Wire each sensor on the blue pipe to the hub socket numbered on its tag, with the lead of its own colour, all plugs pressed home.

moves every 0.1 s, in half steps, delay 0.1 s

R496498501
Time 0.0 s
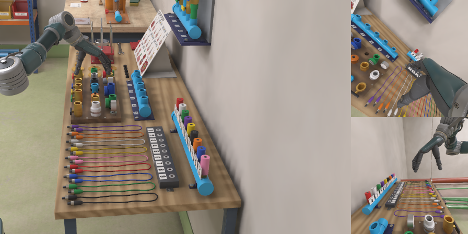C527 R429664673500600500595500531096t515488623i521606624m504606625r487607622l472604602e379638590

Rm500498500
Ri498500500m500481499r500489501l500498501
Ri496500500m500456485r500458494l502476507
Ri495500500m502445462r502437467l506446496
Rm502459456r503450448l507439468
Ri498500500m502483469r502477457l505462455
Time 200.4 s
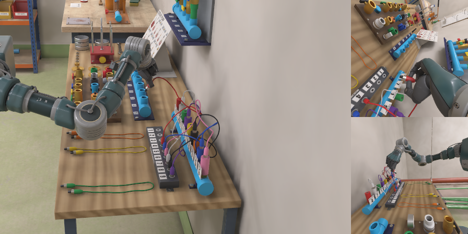C527 R489669659547588509475504597001t517535606i519558608m507545563r490543556l478541551e445662565

R568470567508504474500
R567470570508502474500
R569472569507502472500
R569474569507502472500
R566484568509504471500
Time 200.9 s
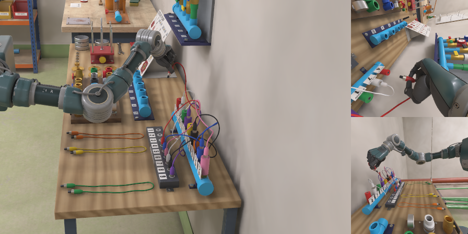C527 R509661678566574512479503598001t517535606i519558608m507545563r490543556l478541551e447655582

R558504562508504469500
R535550541508502469500
R513588519507502472500
R499608503507502478500
R492598501505502483500
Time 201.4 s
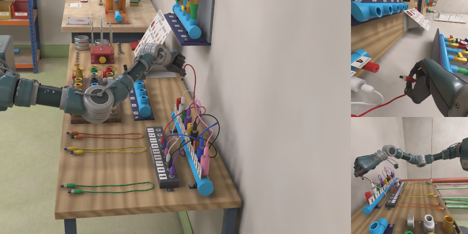C527 R520670689582555515482500598001t517535606i519558608m507545563r490543556l478541551e446661591

R491580499503500490500
R494554500
R496528501
hold
hold
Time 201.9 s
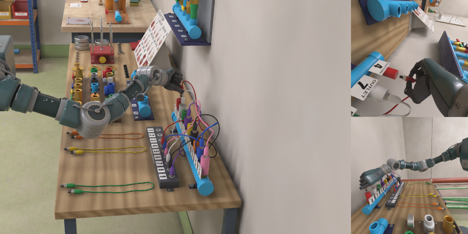C527 R519685689585549516482499598001t517535606i519558608m507545563r490543556l478541551e442673588

hold
hold
R492506496
R488512496
R490512495
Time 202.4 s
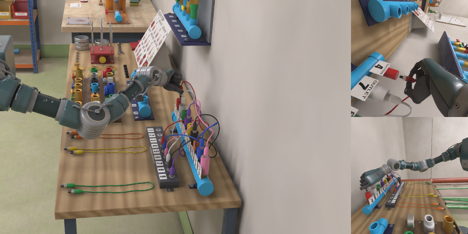C527 R519686688585550516482499598001t517535606i519558608m507545563r490543556l478541551e442674588

R496508499
R501506502
R502502506
R503502508
R505502507
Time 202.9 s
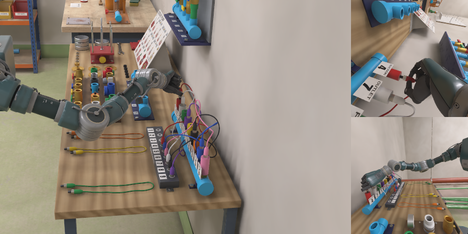C527 R518688688585550516482499598001t517535606i519558608m507545563r490543556l478541551e442675587

R499504503
R494504500
hold
hold
hold
R496502499
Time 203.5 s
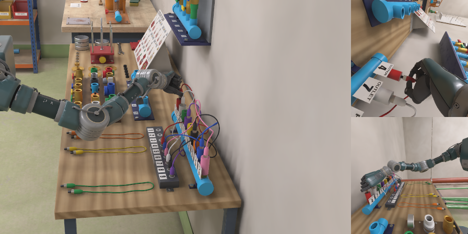C527 R519689688585549516482499598001t517535606i519558608m507545563r490543556l478541551e442675588

hold
hold
R494504500
R493508498
R492510496
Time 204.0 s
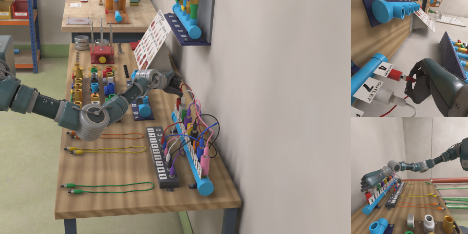C527 R519689688585549516482499598001t517535606i519558608m507545563r490543556l478541551e441676588

R495514498
R496520495
R496528495
R495536493
R497542492t507525481i507472477
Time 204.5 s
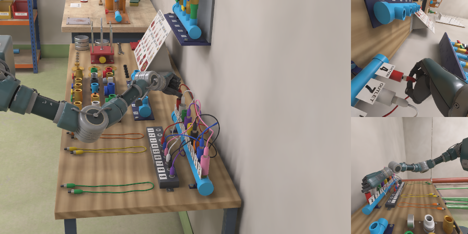C527 R518690688586548517481498598001t515536605i518559608m507545563r490543556l478541551e441677587

R499540490
R499536490
R499530492
R502526493
R501512497
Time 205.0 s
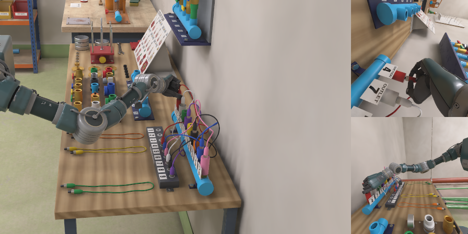C527 R518692688586548518481498598000t514537604i518560609m507545563r490543556l478541551e440678586

R501500504
R501496504
hold
hold
hold
hold
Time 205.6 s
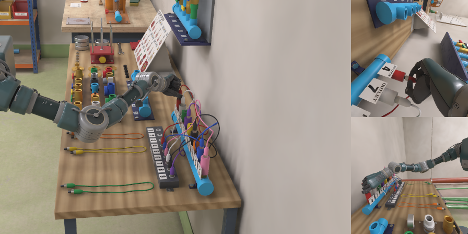C527 R518691688585550516482499598001t516537605i518560608m507545563r490543556l478541551e441677587

Rt502514492i503483491
R498498501t500500499i500499500
Rt500499500i500501500
Rt500498500i499502500
Rt500498500i499502499
Rt500497500i499502499
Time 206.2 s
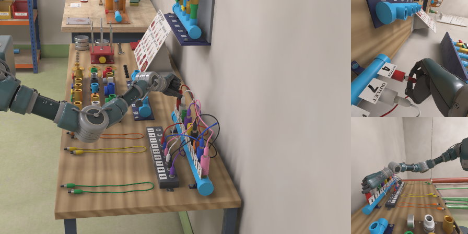C527 R518691688585550516482499598004t515535605i518562609m507545563r490543556l478541551e441677587

Rt501493501i500506499m500499504r500500503l500500502
Rt501494501i499504499m500498507r500499504l500499503
Ri500502500m500498507r500498507l501498506
R497496503t501499501m500500506
R498492505m500500505r500500503l500500503
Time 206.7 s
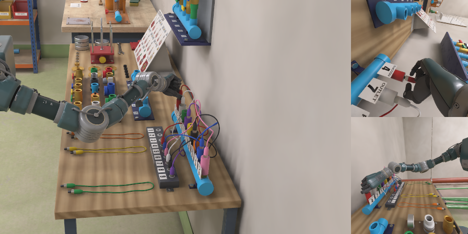C527 R518691688585550516482499598011t516528606i517566608m507543570r490541562l478540556e441677587

R498492505r500500502l500500502
Rr500500502l500500502
R496498501
R496498501r500500502
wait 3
R494500502
hold
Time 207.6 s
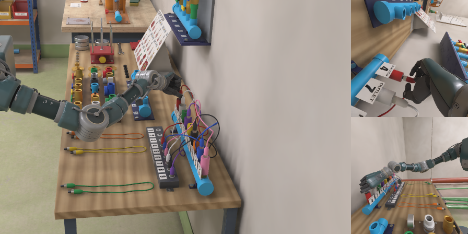C527 R518690688585550516482499598011t517528607i518566608m507543574r490541566l478540559e441676588

hold
Ri500499500
Rt500505500i500495500
hold
Ri501495500
Ri501495500
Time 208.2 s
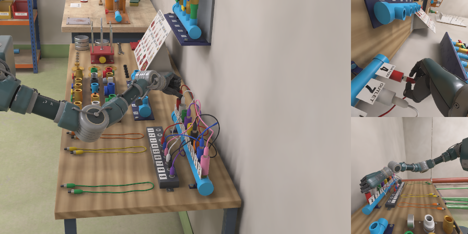C527 R518690688585550516482499598005t517532607i518562608m507543574r490541566l478540559e441676587

Ri501495500
Rt500496500i500495500
Rt501505497i501494496r500500499
Rt502517490i503485489m500500498r500500497l501500498
Rt504527483i505479482m500500497
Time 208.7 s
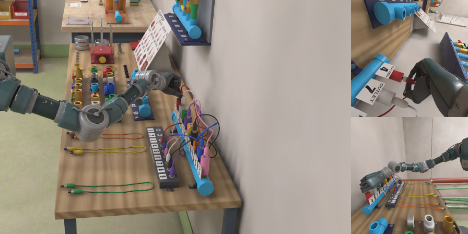C527 R518690688585550516482499598003t517532606i519557608m507543574r490541566l478540559e441676587

Rt504527481i506477480m500500497r500500497l501500497
Rt505528481i506474479m500500497r500500497
Rt504525484i505476482m500500497r500500497l501500498
Rt503520487i504479485m500500497r500500497l500500498
Rt503516490i504483488m500500497r500500497l500500498
